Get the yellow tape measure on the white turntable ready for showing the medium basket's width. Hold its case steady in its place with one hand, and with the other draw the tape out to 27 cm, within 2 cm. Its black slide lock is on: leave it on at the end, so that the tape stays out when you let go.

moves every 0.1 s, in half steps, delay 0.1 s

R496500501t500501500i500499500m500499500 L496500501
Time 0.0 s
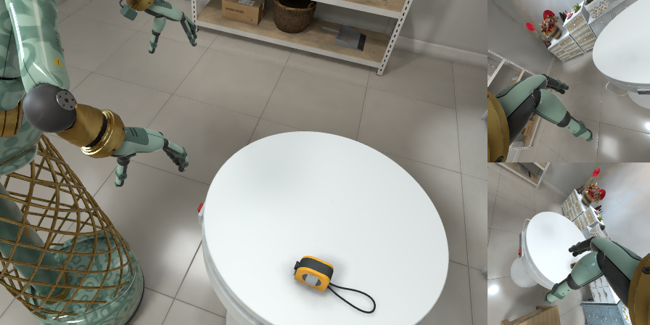C549 R469615344500600500590500544081t513490603i518589604m503590605e429549375 L466615438500600500410500456080t513510603i518411604m503411605e399555458

R513502499496496495500t500509501i500491501m500491500
R540504498489488487500t500511501i500493501m500488500
R570510492479480478500t500508501i500493501
R596514489471474470500t500505500i500495500
R609516488468472467500t500505500m500499500
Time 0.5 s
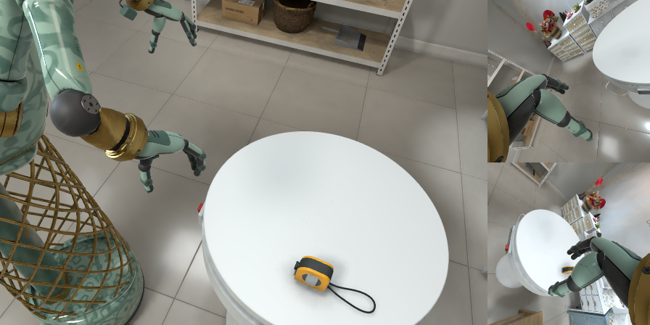C549 R481617343512599489584496554067t513500605i518581606m503578605e433550374 L466615439500600500410500456080t513510603i518411604m503411605e399555458

R612516489467470465500t500515501i500491501m500497500
R612516489467470465500t500505500i500498500m500498500
R611516487466470466500t500497500i500501500m500499500
R611516487465470464500m500501500
R611516487467470464500
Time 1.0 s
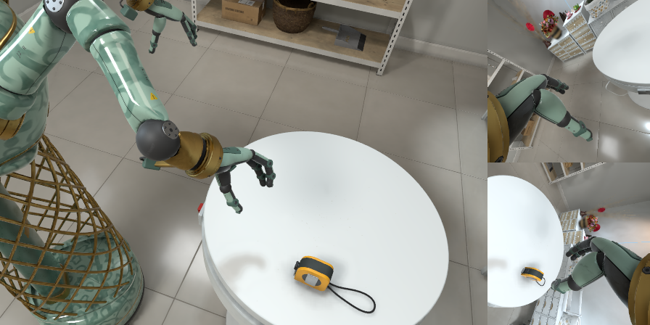C549 R514622339545584469564494577058t513505605i518576606m503576605e446559369 L467615439500600500410500456080t513510603i518411604m503411605e399555458

R597516486471472468500
R579512489477476473500
R557508493481484479500
R536504495488490485500
R518500497493494492500
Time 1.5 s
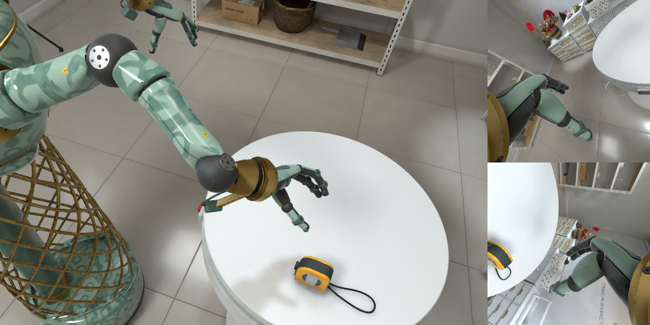C549 R538625336570563465545499589063t513502605i518577606m503577605e458574360 L467615438500600500410500456080t513510603i518411604m503411605e399555458

hold
hold
hold
hold
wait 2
R493498503
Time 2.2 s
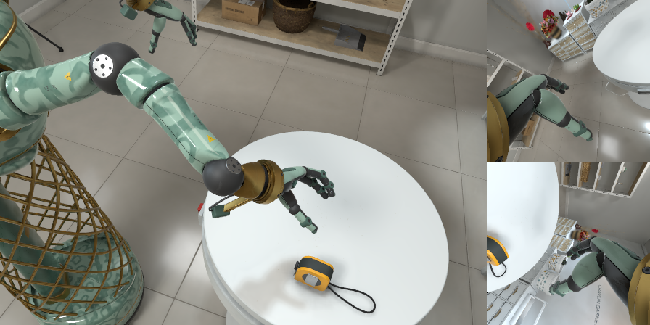C549 R539625335572561465543500590063t513502605i518577606m503577605e459576359 L466615439500600500410500456080t513510603i518411604m503411605e399555458

hold
R493498503
hold
hold
R496500501
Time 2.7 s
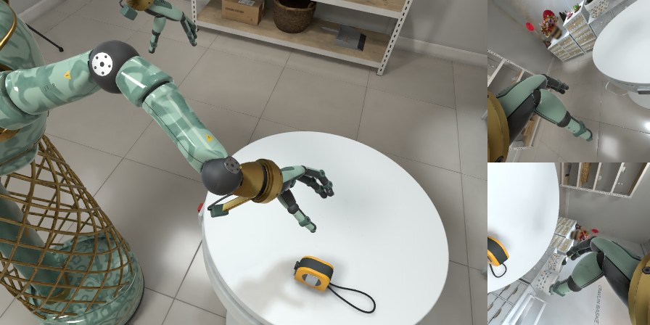C549 R539625336572560465543500590063t513502605i518577606m503577605e459576359 L466615439500600500410500456080t513510603i518411604m503411605e399555458

R496506501e504518499 L496508501e507512497
R494518502e504528499 L496518501e507524497
R494530502e504540499 L496530501e506538500
R496540501e504550499 L496542501e508546499
R496550501e505556496 L496552501e510550498
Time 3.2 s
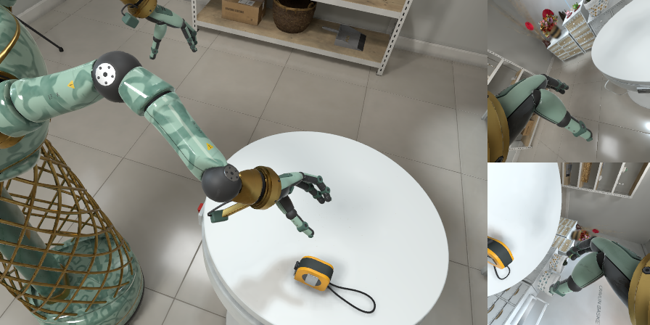C549 R539630336572561465543500590063t513502605i518577606m503577605e459580359 L466620439500600500410500456080t513510603i518411604m503411605e399559458

R496552500e505556496 L496554500e510550498
R496544500e503552497 L496546500e508548499
R494538502e503548497 L496540501e506546498
R494538502e502548499 L496540501e506546498
R494538502e504550499 L496540501e506546500
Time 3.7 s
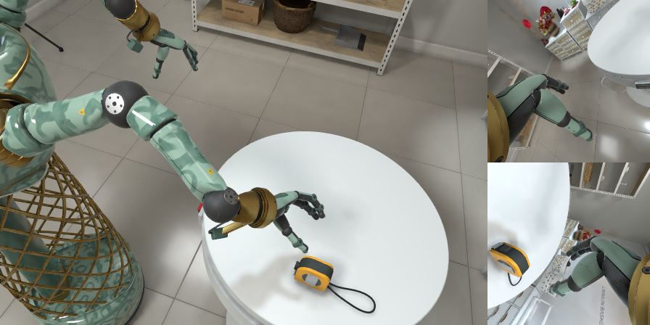C549 R539643335572561465543500590063t513502605i518577606m503577605e459592359 L467633438500600500410500456080t513510603i518411604m503411605e399571458

R496538501e503548497 L496540501e506546500
R496542501e503548497 L496542501e508546499
R496540501e503548497 L496540500e506544498
R494538502e504548499 L496540500e506546498
R494538502e504548499 L496540501e506548500
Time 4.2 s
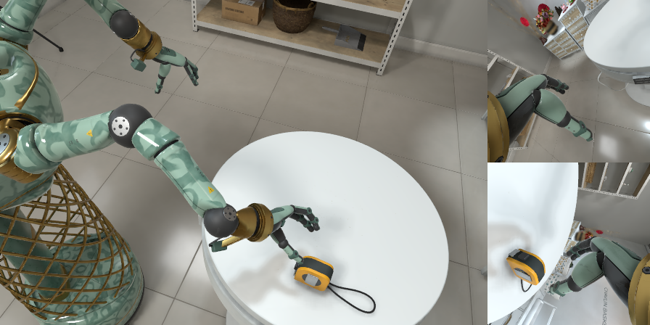C549 R539655336572561465543500590063t513502605i518577606m503577605e459604359 L466644438500600500410500456080t513510603i518411604m503411605e399582458

R496538501e503548497 L496538501e506546500
R496530501e501544497 L496530501e504542499
R496516501e501532497 L498518501e504532499
hold
R496500500499500498500
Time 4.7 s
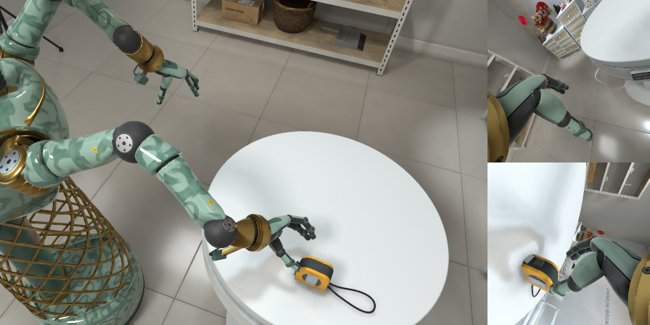C549 R539662336572561465543500590063t513502605i518577606m503577605e459613359 L467652438500600500410500456080t513510603i518411604m503411605e399592458

hold
hold
L496502501
R497502499
R502510493t500509500i500495500m500496500
R509520486500498500500t500501500i500500499m500499500
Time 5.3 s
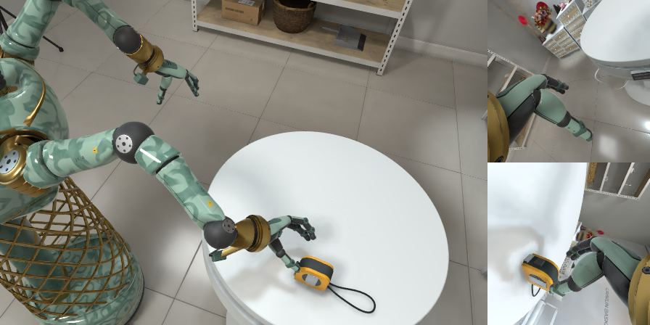C549 R539663335572560465543500590063t513502605i518577606m503577605e459614359 L466652439500600500410500456080t513510603i518411604m503411605e399592458

R518528480t500512500i500493500m500495500
R520528479t500498500i500501500m500499500
R518522485
R515516490i500502500m500501500
R510512494m500501500
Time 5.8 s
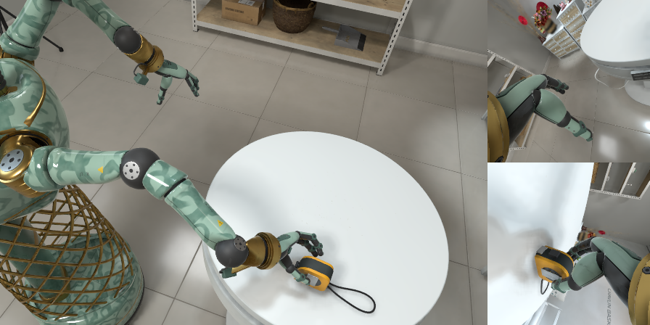C549 R545669330572560466542500591054t513507605i518574606m503574605e461624352 L467652438500600500410500456080t513510603i518411604m503411605e399592458

R504508499502500499500
R498502501
R494500502500500500500
R494498502
hold
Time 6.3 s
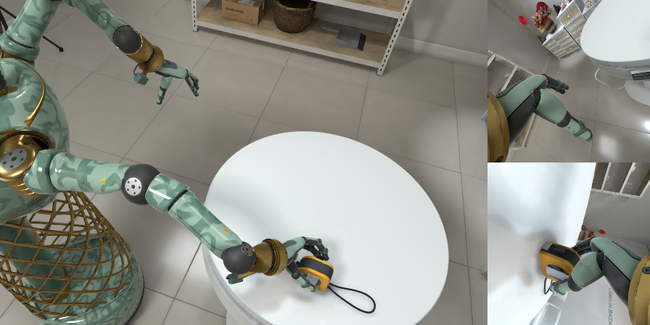C549 R547671329572561466542500591057t513504605i518574606m503574605e462629348 L466652439500600500410500456080t513510603i518411604m503411605e399592458

hold
hold
hold
R491498504
hold
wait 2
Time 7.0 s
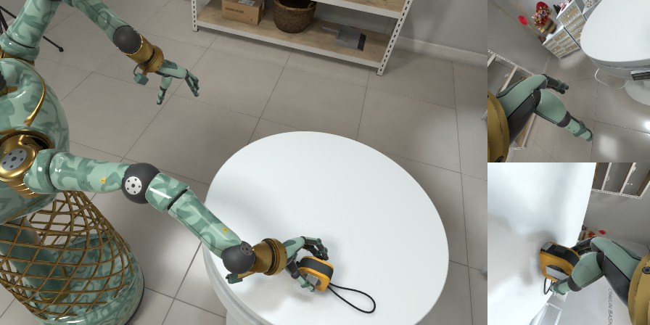C549 R547671329572561466542500591057t513504605i518574606m503574605e462628349 L466652438500600500410500456080t513510603i518411604m503411605e399592458

Rt500504500i500494500m500493500
Rt500510500i500489500m500488500
Ri500489500m500488500
R493498503t500509500i500489500m500488500
Rt500509500i500494500m500495500
Rt500509500i500494500
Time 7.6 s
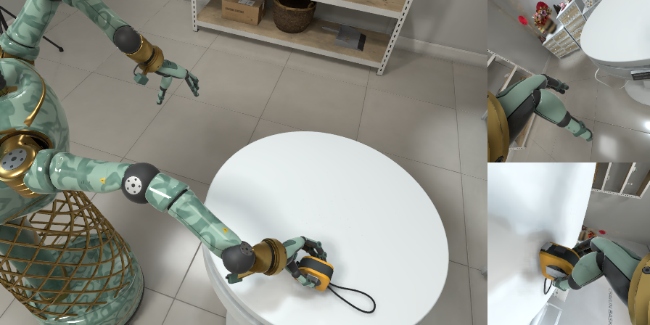C549 R547671329572561466542500591036t513513605i518563606m504562605e462628349 L466652438500600500410500456080t513510603i518411604m503411605e399592458

Rt501507499i500495499m500497499
Rt502518495i500487496m500492497
Rt503528490i499480493m500488496
Rt503529490
Rt503531489i499479493m500487496
hold
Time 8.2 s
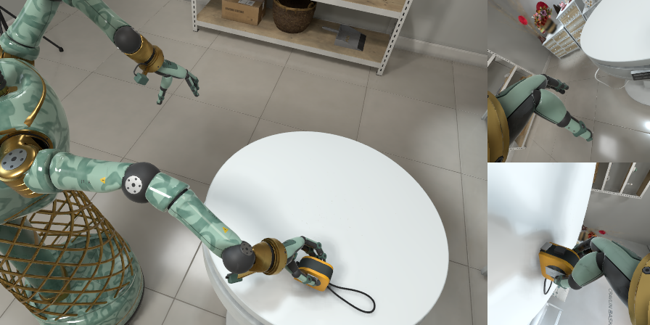C549 R547671329572561466542500591030t513516604i517559605m503559605e462628349 L467652439500600500410500456080t513510603i518411604m503411605e399592458

hold
hold
R494490502t502530490i499480494m501488496
R493484503t502529491i499481494
R487484509500496500500t502527491i499482494m501489496
R481488518500492500500t501526492i500483495m501490497
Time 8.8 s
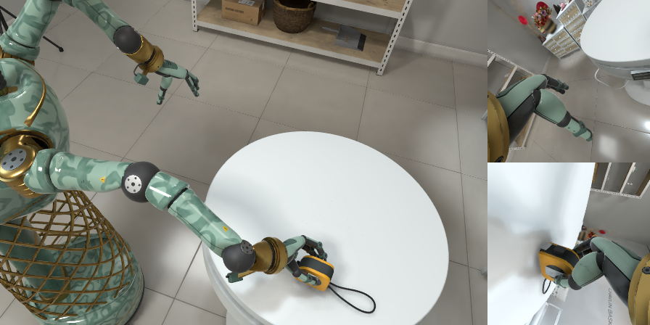C549 R547670329572561466542500591030t513516605i517559605m503559605e462627349 L467652438500600500410500456080t513510603i518411604m503411605e399592458

R473494530499486498500t501524493
R462496540499480498500i500484495
R454496554500474500500t501523494
R449498562500470500500i499485496m500491497
R443498569500466500500
